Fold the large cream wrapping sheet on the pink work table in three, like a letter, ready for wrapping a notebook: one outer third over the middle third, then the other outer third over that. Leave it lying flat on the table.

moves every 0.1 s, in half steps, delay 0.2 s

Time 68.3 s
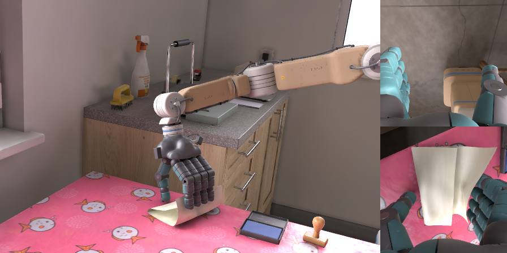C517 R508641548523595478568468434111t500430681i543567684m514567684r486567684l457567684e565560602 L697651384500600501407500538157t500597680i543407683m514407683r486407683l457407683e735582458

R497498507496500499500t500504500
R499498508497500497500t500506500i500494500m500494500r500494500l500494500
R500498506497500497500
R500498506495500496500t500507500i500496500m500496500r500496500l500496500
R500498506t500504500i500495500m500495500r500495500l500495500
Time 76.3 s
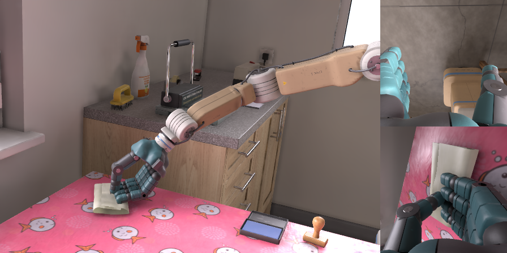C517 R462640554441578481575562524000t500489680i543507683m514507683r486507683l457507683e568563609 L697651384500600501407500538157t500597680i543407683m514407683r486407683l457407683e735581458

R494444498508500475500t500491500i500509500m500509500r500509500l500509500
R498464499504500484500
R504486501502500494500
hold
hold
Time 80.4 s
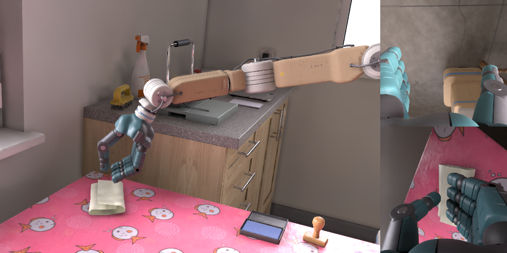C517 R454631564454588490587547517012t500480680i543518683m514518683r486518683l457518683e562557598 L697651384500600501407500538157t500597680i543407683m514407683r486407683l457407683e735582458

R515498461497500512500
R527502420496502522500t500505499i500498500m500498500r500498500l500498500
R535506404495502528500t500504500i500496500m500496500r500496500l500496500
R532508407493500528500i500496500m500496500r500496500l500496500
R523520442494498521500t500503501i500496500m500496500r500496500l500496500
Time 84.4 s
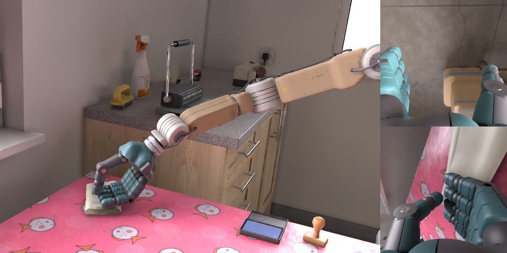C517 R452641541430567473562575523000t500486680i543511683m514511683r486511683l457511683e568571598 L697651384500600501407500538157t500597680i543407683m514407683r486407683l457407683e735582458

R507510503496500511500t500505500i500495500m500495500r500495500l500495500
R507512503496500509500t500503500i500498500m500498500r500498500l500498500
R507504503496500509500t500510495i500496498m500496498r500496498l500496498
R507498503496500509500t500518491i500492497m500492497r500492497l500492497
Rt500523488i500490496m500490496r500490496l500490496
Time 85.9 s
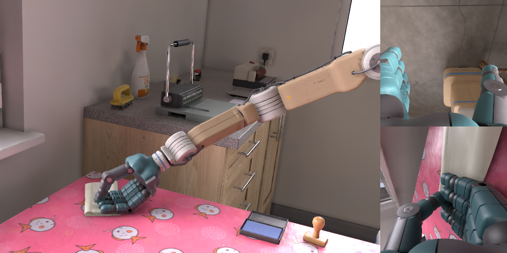C517 R453646541422556470552583520000t500490680i543504683m514504683r486504683l457504683e572579599 L697651384500600501407500538157t500597680i543407683m514407683r486407683l457407683e734581458

R499508502504502489500
R501506503504502489500
R502504501
R504498501501500498500
R503480503501500496500
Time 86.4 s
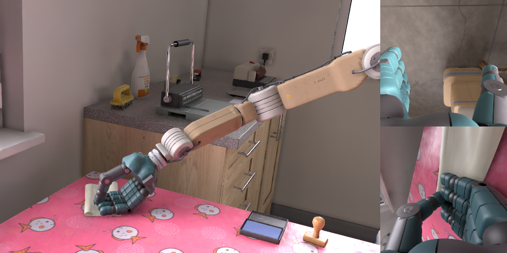C517 R453647541427563472558578522000t500490680i543504683m514504683r486504683l457504683e571577596 L697651384500600501407500538157t500597680i543407683m514407683r486407683l457407683e734581458

R499458502502500490500t500521489
R498440499504502484500t500514492i500496497m500496497r500496497l500497497
R499434497507504481500t500506497i500500499m500500499r500500499l500500499
R497436497508504480500t500493500i500509500m500507500r500507500l500509500
R496438499509504478500t500496501i500504501m500504501r500504501l500504501
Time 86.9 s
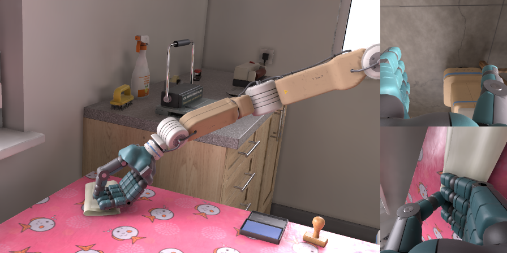C517 R452641541432569474565573524000t500491680i543505683m514505683r486505683l457505683e568572596 L697651384500600501407500538157t500597680i543407683m514407683r486407683l457407683e735582458

R496440499507506477500t500491501i500508501m500508501r500508501l500508501
R494440500506506479500t500496500i500503500m500503500r500503500l500503500
R494444500506504479500t500492500i500507500m500507500r500507500l500507500
R496446500507504481500t500490500i500509500m500509500r500509500l500509500
R504464500505504487500
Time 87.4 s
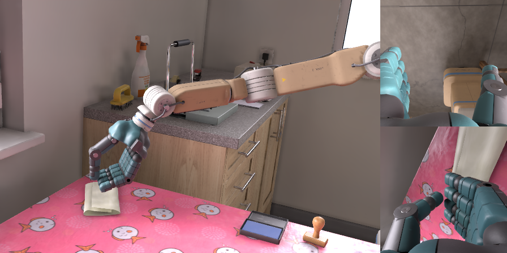C517 R450626540447583483579556525003t500485680i543513684m514513684r486513684l457513684e561561586 L697651384500600501407500538157t500597680i543407683m514407683r486407683l457407683e735582458

R511484500502502494500
hold
hold
R507506526499504508500t500502500i500498500m500498500r500498500l500498500
R506518545496506516500t500503499i500498499m500498499r500498499l500498499
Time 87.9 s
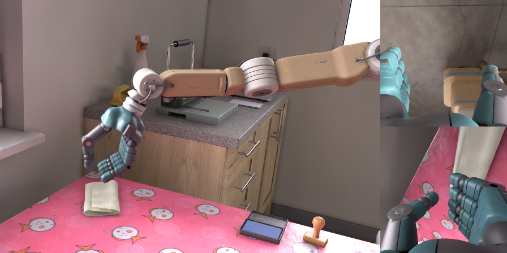C517 R449620540455588486585547526020t500476680i543522684m514522684r486522684l457522684e558553572 L697651384500600501407500538157t500597680i543407683m514407683r486407683l457407683e735582458

R505526558495504519500t500503500i500497500m500497500r500497500l500497500
R505532564494506521500t500502499
R505538571493508523500t500507497i500496499m500496499r500496499l500496499
R504540572493506523500t500504500i500495500m500495500r500495500l500495500
R504540566493506523500i500495500m500495500r500495500l500495500
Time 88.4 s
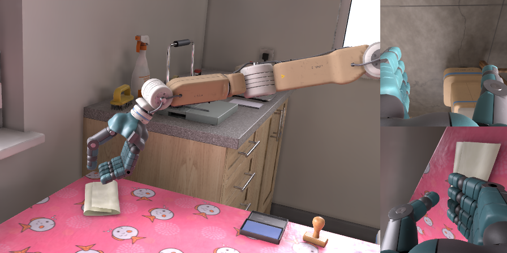C517 R448627553442580486578560519015t500478680i543519684m514519684r486519684l457519684e563560597 L697650384500600501407500538157t500597680i543407683m514407683r486407683l457407683e735582458

R507540542494504521500
R509540514496500520500t500502501i500495500m500495500r500495500l500495500
R508540501497500518500t500503501i500495500m500495500r500495500l500495500
R509538499498500516500t500504500i500495500m500495500r500495500l500495500
R508528501497500512500t500504500i500496500m500496500r500496500l500496500
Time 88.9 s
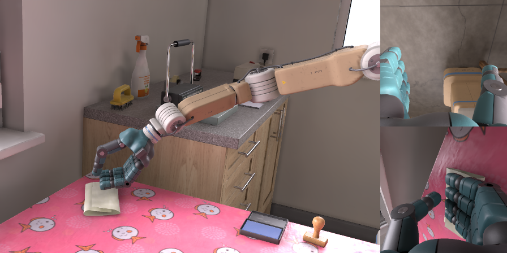C517 R448638564428567485566574514006t500481680i543513683m514513683r486513683l457513683e568566607 L697650384500600501407500538157t500597680i543407683m514407683r486407683l457407683e735581458

R506518500499500508500t500505500i500495500m500495500r500495500l500495500
R506514500500500506500i500495500m500495500r500495500l500495500
R506512502t500504500i500496500m500496500r500496500l500496500
R506506502500502496500t500505500
R504506501501502492500
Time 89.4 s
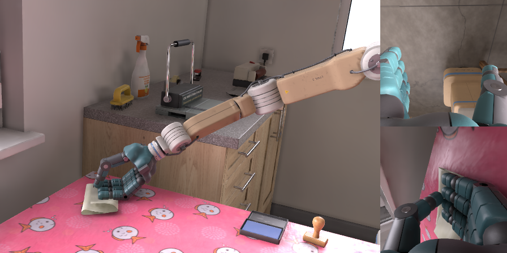C517 R449647564421559483558580513000t500486680i543506683m514506683r486506683l457506683e572574605 L697651384500600501407500538157t500597680i543407683m514407683r486407683l457407683e735582458

R502504501502500494500t500506500
R504502501t500504499i500499500m500499500r500499500l500499500
Rt500510496i500496499m500496499r500496499l500496499
Rt500517491i500493497m500493497r500493497l500493497
Rt500524487i500490495m500490495r500490495l500490495
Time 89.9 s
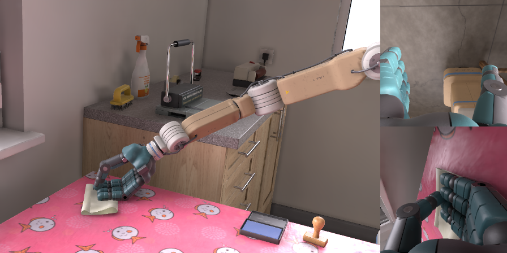C517 R449648564424563484561578513000t500488681i543503684m514503684r486503684l457503684e571574603 L697651384500600501407500538157t500597680i543407683m514407683r486407683l457407683e734581458

R503482503500502496500
R501458503502502490500
R503444499504500491500t500518491i500494497m500494497r500494497l500494497
R509444495502498494500t500511495i500498498m500498498r500498498l500498498
R513448490500500494500t500498499i500508500m500507500r500507500l500508500
R517450485502500490500t500497500i500506500l500506500
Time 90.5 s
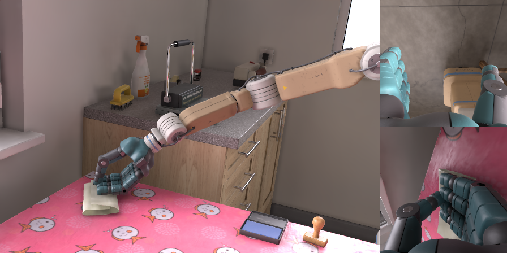C517 R448642564427567485566574514000t500489680i543503683m514503683r486503683l457503683e569569605 L697651384500600501407500538157t500597680i543407683m514407683r486407683l457407683e735581458

R524452477503500486500t500495500i500507500m500507500r500507500l500507500
R530454473503500482500t500498500i500502500m500502500r500502500l500502500
R534456468504498480500t500494500i500506500m500506500r500506500l500506500
R535456464504498478500t500497500i500502500m500502500r500502500l500502500
R537458465504500478500t500494500i500506500m500506500r500506500l500506500
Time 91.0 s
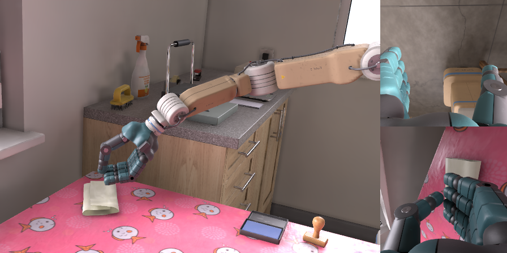C517 R453630558435575487573566515000t500486680i543511683m514511683r486511683l457511683e566558608 L697651384500600501407500538157t500597680i543407683m514407683r486407683l457407683e735581458

R537460465504500478500t500497500i500502500m500502500r500502500l500502500
R535464464504498478500t500494500i500506500m500506500r500506500l500506500
R535466464504498478500t500497500i500502500m500502500r500502500l500502500
R535470464504500478500t500494500i500506500m500506500r500506500l500506500
R535472464504500478500t500497500i500501500m500501500r500501500l500501500
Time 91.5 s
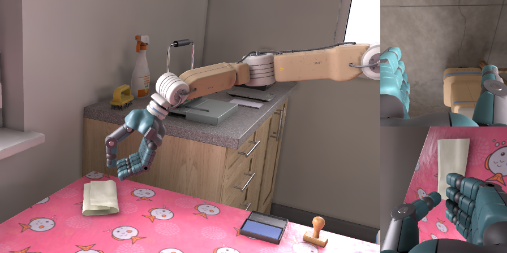C517 R462621549451587490585550519010t500481680i543516683m514516683r486516683l457516683e563552603 L697651384500600501407500538157t500597680i543407683m514407683r486407683l457407683e735582458

R536474463505500476500t500494500i500506500m500506500r500506500l500506500
R537478465504500478500t500498500i500501500m500501500r500501500l500501500
R537484465504500478500t500494500i500506500m500506500r500506500l500506500
R534486468504500480500t500498500i500501500m500501500r500501500l500501500
R529488470503500482500t500494500i500506500m500506500r500506500l500506500
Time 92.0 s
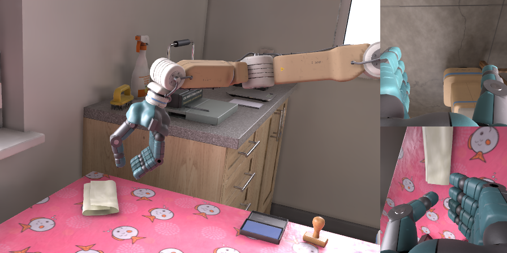C517 R471615538470595494593530521021t500475680i543522683m514522683r486522683l457522683e560552591 L697651384500600501407500538157t500597680i543407683m514407683r486407683l457407683e735582458

R523488479503500486500t500498500i500501500m500501500r500501500l500501500
R505488483504500491500t500494500i500506500m500506500r500506500l500506500
R484488487502500494500t500490500i500510500m500510500r500510500l500510500
R485492490t500485500i500515500m500515500r500515500l500515500
Rt500481500i500517500m500517500r500517500l500517500
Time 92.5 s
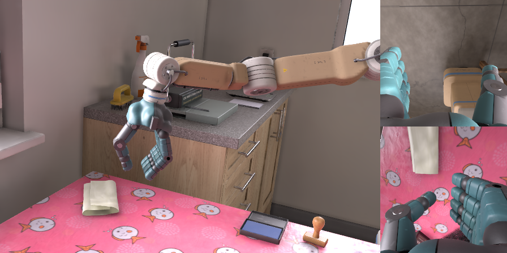C517 R476613531485599497596515522031t500470680i543527684m514527684r486527684l457527684e558553575 L697651384500600501407500538157t500597680i543407683m514407683r486407683l457407683e735582458

Rt500480500i500518500m500518500r500518500l500518500
Rt500479500i500519500m500519500r500519500l500519500
Rt500482500i500516500m500516500r500516500l500516500
hold
hold
